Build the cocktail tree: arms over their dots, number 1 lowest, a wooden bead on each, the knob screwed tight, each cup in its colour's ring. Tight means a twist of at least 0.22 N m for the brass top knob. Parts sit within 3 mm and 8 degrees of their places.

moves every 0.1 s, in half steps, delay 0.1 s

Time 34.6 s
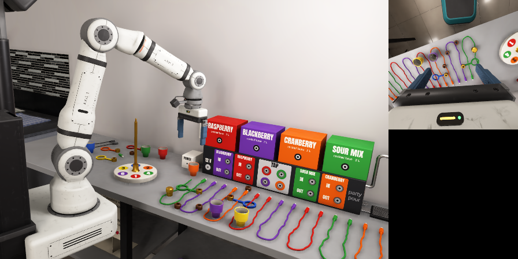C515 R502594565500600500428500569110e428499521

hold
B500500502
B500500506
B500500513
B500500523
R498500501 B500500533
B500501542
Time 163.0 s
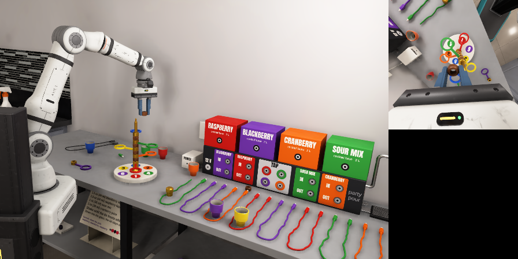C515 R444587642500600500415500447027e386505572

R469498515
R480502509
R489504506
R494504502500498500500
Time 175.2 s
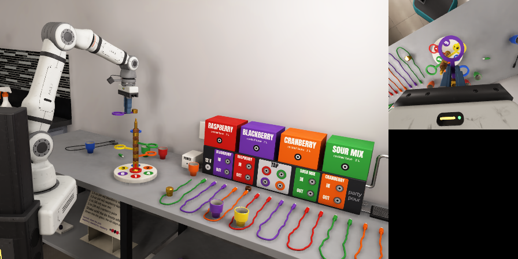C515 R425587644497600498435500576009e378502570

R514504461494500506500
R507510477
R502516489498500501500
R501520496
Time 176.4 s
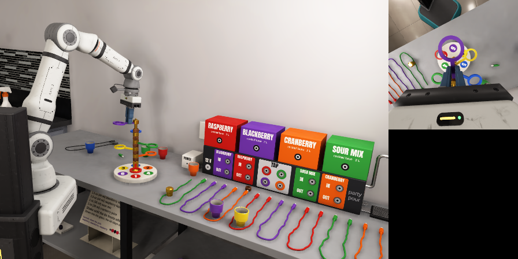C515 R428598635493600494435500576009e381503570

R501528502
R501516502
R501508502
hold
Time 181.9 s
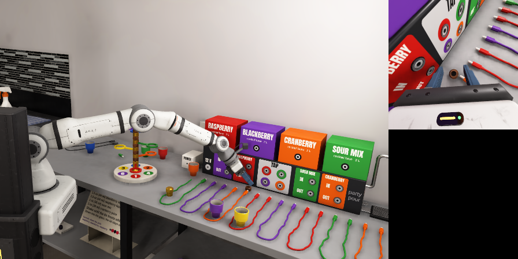C515 R572654612567574505508500400045e452576576

R498536501
R500526500
R500514500
R500508500
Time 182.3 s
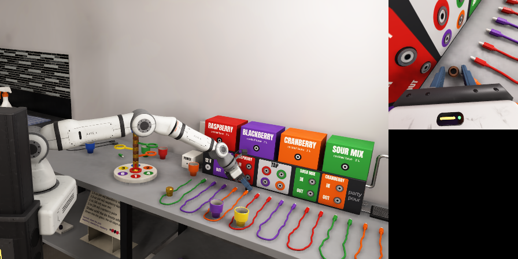C515 R571661612567574505508500400040e452581577

hold
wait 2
R500504500501500502460
hold
hold
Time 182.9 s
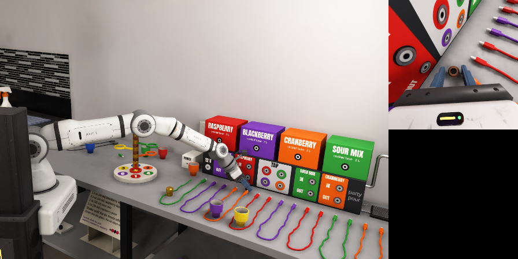C515 R572661612567574505508500400040e452582577

hold
hold
hold
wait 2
R498494501
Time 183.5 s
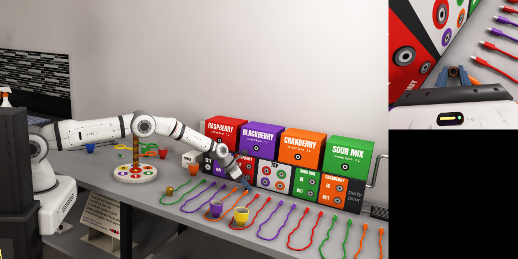C515 R572661612566575505508500400026e453582577

R494486500
R480472503
R462460507
R435446514500502500500
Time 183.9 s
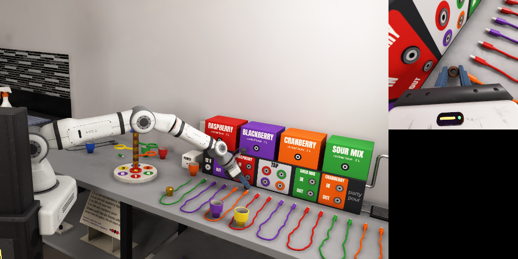C515 R569658612566575505508500400026e452578577

R411434518500504500500
R393424522500506500500
R384420521
R383420523499506503500
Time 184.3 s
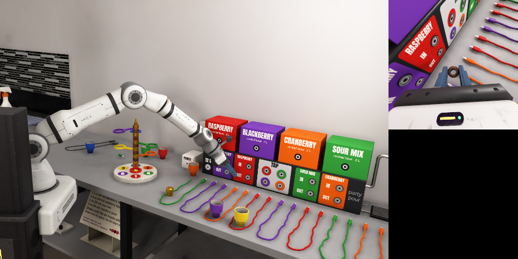C515 R551645616567574504505500400026e443554579

R383420522499506503500
R383422523
R383422523500504500500
R383422523
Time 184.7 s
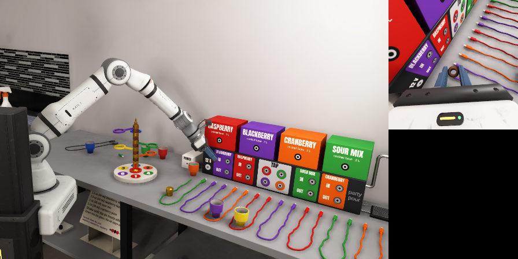C515 R528629620567574502503500400026e426532580

R381422524
R382422526
R382422526
R385422527501498502500
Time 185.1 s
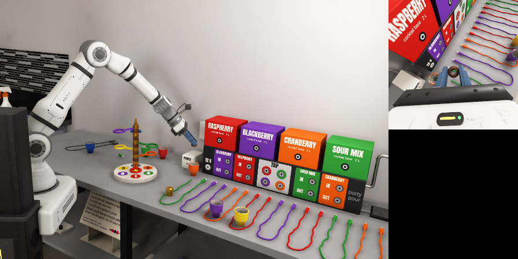C515 R504613625567574501502500400026e408516578

R385422527501496502500
R383422528499496503500
R381424529498496501500
R379430529498496501500
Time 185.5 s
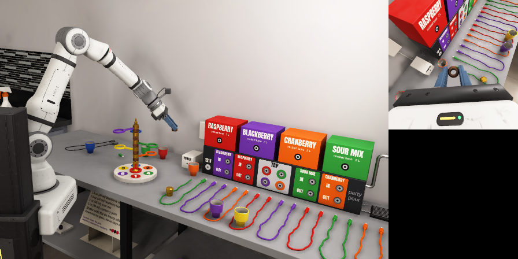C515 R481597630567574503504500400026e390506572

R379436529501494502500
R381448529
R387460528501496502500
R409480525
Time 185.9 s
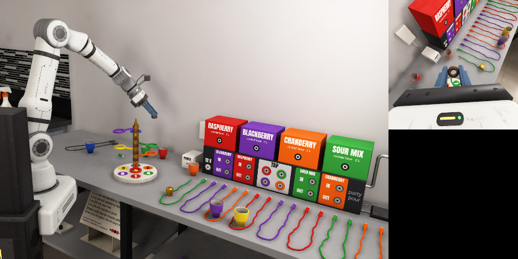C515 R457585636567574505507501400026e374500563

R433494519498498501500
R458502512
R473504507
R484504503
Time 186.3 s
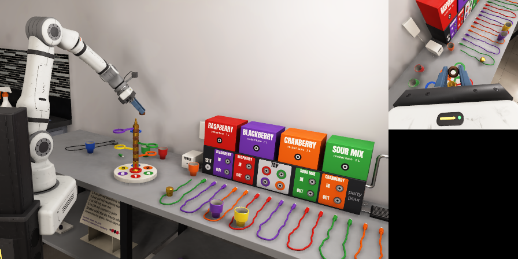C515 R444584639567574506509500400026e369498561

R492504503
hold
hold
hold
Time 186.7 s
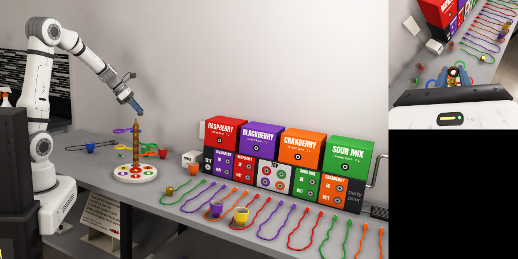C515 R443585640567574505508500400026e369498561

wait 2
R489502504
R479504507
R474506509
R475508509
R483512506
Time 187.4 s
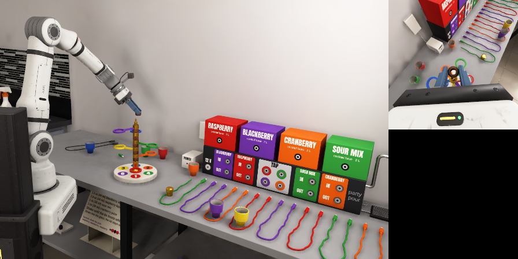C515 R439585641567574505508500400026e368499561

R491518503
R498520501
R500522500
R500522500
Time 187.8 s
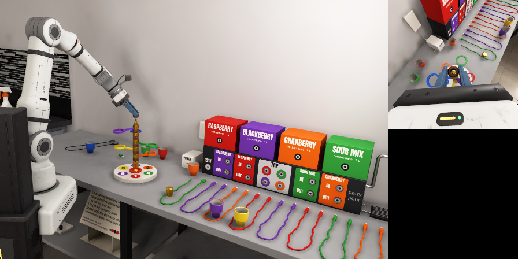C515 R437589642567574505508500400026e368499563

R500522500
R500522500
R500522500
R500520500
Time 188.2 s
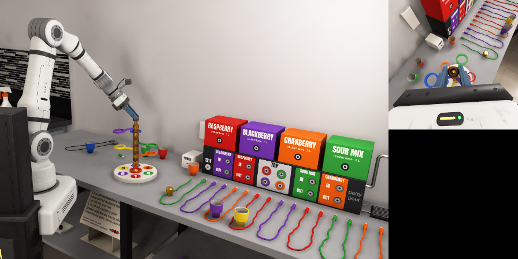C515 R437593642567574505508500400026e369499565

R500518500
R500514500
R500508500
hold
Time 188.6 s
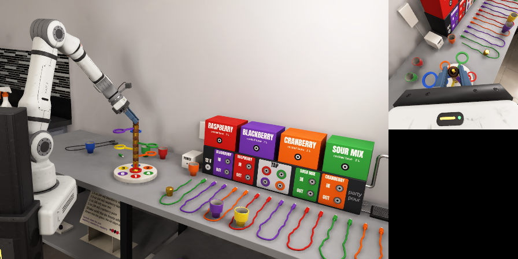C515 R437597642567574506508500400026e370500567

R500500500
hold
hold
R500500500500500500516
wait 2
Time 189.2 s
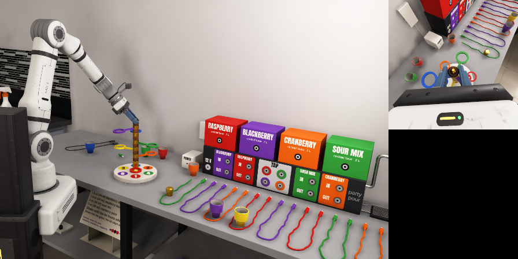C515 R437597642567574506508500400029e370500567

hold
hold
hold
R491492499
R484480497
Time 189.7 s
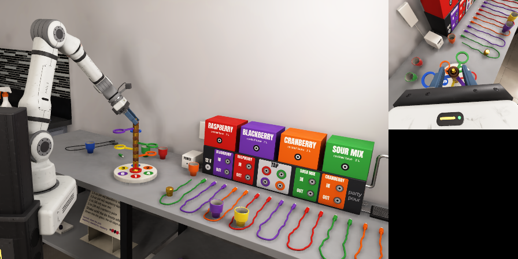C515 R437597642567574505508500400042e370500567

R475466494
R476458491501500502500
R498458482500502506500
R531466472499504511518
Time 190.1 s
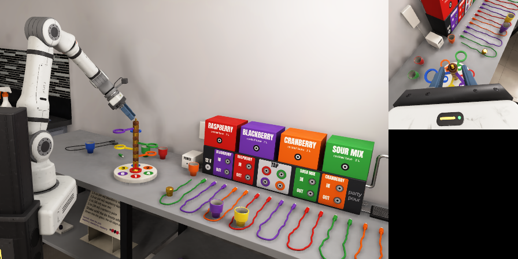C515 R433590640566575506508500400042e367499563

R568480459500506513500
R591496450500508517500
R597522439499510522500
R594548429498512526500
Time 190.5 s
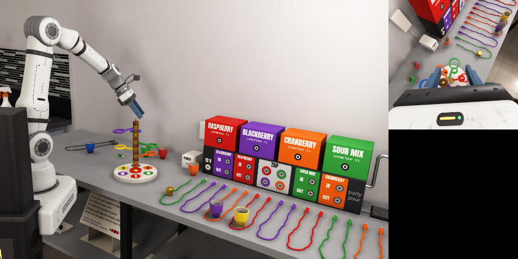C515 R446587632558582503504500400060e369498558

R584570424500514530500
R573582424502516531500
R562592423502516531500
R554598424502516531500
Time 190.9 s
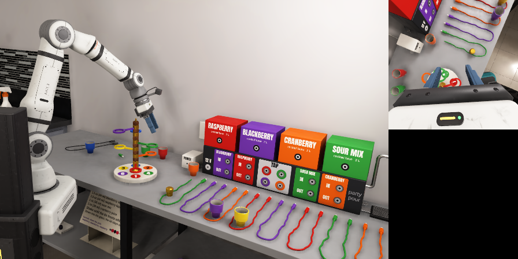C515 R463602617539592498494501400060e380500562

R550602425502516531500
R547602429504516530500
R546604431503514528500
R544604436505514526500
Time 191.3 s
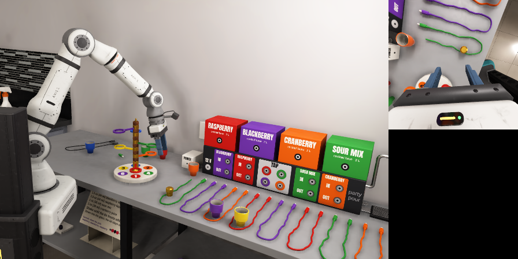C515 R473623602518598497483501402060e397506565

R536598445504512524500
R529588456505510520500
R519568470504506511500
R511550482502504506500
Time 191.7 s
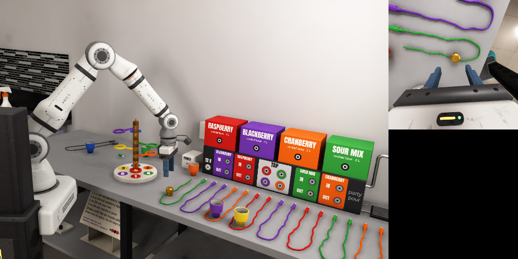C515 R480642592502600500475500403060e416517566

R506532492501502502500
R503522497
R501512497
R499506498500500500500
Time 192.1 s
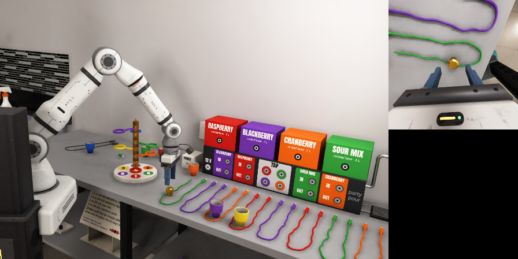C515 R481648590500600500474500404060e422521566

hold
hold
hold
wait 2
R501512502
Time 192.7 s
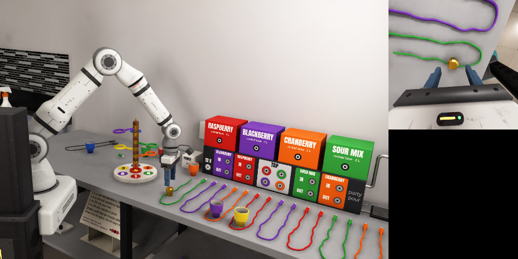C515 R481649590500600500474500404060e422522566

R499524503498500501486
R499538503
R499542503
R498538501
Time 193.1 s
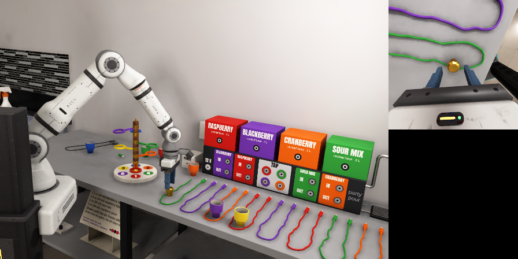C515 R481654590500600499474499404049e424524567

R500528500
R500516500
R500510500
hold
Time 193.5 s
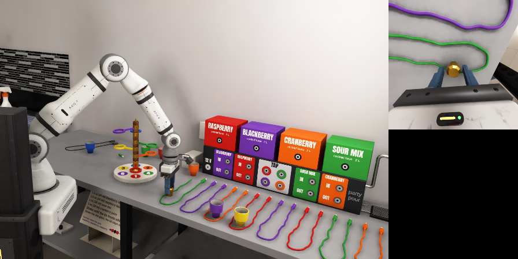C515 R481660590500600499474499404046e427527568

hold
R500498500500500500460
R500498500500500500460
R500500500500500500460
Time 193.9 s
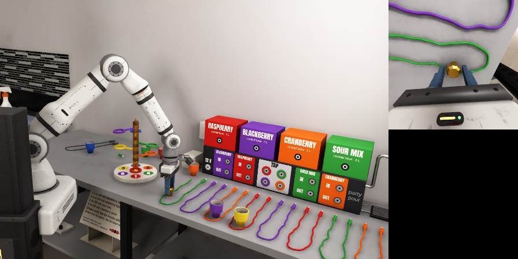C515 R481660590500600499474499404039e428528568

R500500500500500500465
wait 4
R500492500
R499482503
R491468510500496500500
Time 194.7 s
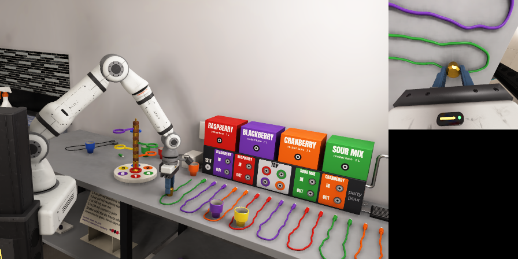C515 R481659590500600499474499404033e427528568

R479456518500492500500
R464436530500486500500
R452416540501482502500
R443402549501478502500
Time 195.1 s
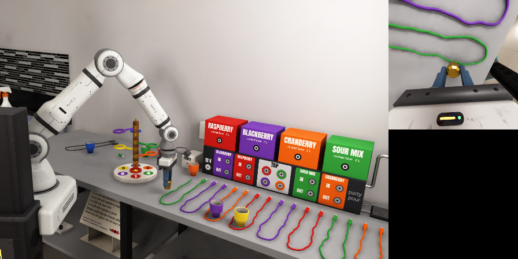C515 R477651593500600499479499402033e421522568

R436396554500476500500
R435392556500476500500
R435390556501474502500
R437392558501474502500
